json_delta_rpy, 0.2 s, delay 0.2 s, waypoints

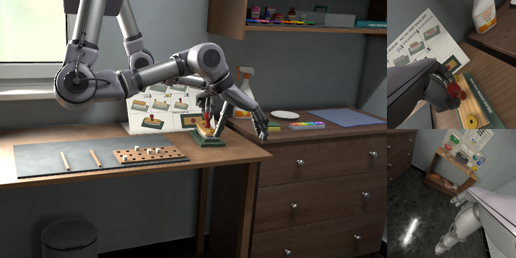R 385 -348 1072, 0 0 -100, 100 0 0, 96, tips 15 -12 123, 26 105 124, 5 106 125, -16 106 122, -40 102 103. L 451 406 919, 1 -1 -100, 15 -99 1, 38, tips 15 -20 124, 23 -74 125, 5 -74 125, -11 -40 66, -27 -38 59. Base. Camera 81 -1423 1413, 16 94 -29, 99 -15 6

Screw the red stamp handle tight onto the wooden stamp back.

{"right": {"position": {"x": -0.1, "y": 0.2, "z": 0.2}, "rotation": {"roll": 0.1, "pitch": 0.1, "yaw": 0.0}, "thumb": {"thumb_x": 0.0, "thumb_y": 0.1, "thumb_z": 0.0}}, "left": {"position": {"x": 0.2, "y": -0.2, "z": 0.9}, "rotation": {"roll": 0.4, "pitch": 0.3, "yaw": 53.6}, "grip": 0.39, "thumb": {"thumb_x": 0.0, "thumb_y": -0.7, "thumb_z": 0.2}, "index": {"index_x": -0.2, "index_y": 0.5, "index_z": 0.2}, "middle": {"middle_x": 0.0, "middle_y": -0.1, "middle_z": 0.0}, "ring": {"ring_x": -0.1, "ring_y": -0.2, "ring_z": -0.1}, "little": {"little_x": -0.1, "little_y": 0.0, "little_z": 0.1}}}
